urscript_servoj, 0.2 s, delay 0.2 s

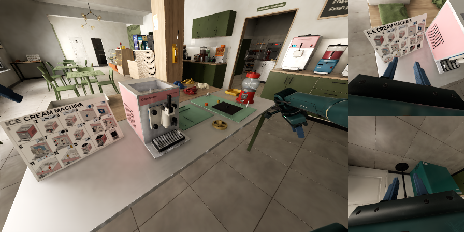R joints 106 60 -126 46 -103 88 -75, 434 -704 178, -28 -50 -82, 87 -49 0, 39. L joints 147 68 -120 100 -86 76 30, 510 381 412, 64 0 -77, 0 -100 0, 43. Torso joints 378. Base. Camera 117 -18 531, 85 -18 -50, -20 -98 0
servoj([1.8560, 1.0413, -2.2014, 0.7958, -1.7947, 1.5428, -1.3175]) # right
rq_move(165) # right
servoj([2.5710, 1.1844, -2.0864, 1.7497, -1.4978, 1.3240, 0.5217]) # left
rq_move(155) # left
set_torso([0.378])
set_base([0.000, 0.000, 0.0000])

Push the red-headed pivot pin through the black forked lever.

servoj([1.8524, 1.0392, -2.2008, 0.7902, -1.7925, 1.5405, -1.3203]) # right
servoj([2.5702, 1.1816, -2.0865, 1.7490, -1.4978, 1.3238, 0.5230]) # left
set_base([0.010, -0.053, 0.0517])
